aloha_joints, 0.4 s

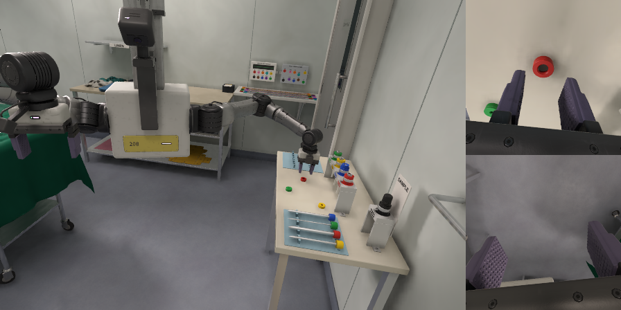R joints 128 38 -104 98 -59 96 -122, 485 -182 1185, 0 0 -100, 0 -100 0, 94. L joints 89 135 -104 103 88 -75 128, 48 713 859, 1 0 -100, 34 94 0, 42. Torso joints 259. Base. Camera 1099 101 1464, -88 20 -43, 19 98 7
[1.550, 2.357, -1.811, 1.794, 1.535, -1.315, 2.229, 0.44, 2.235, 0.661, -1.810, 1.707, -1.036, 1.684, -2.128, 1.00, 0.259, 0.000, 0.000, 0.000]

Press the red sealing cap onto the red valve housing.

[1.566, 2.338, -1.880, 1.775, 1.509, -1.266, 2.236, 0.44, 2.235, 0.661, -1.810, 1.707, -1.037, 1.683, -2.128, 1.00, 0.259, 0.000, 0.000, 0.000]
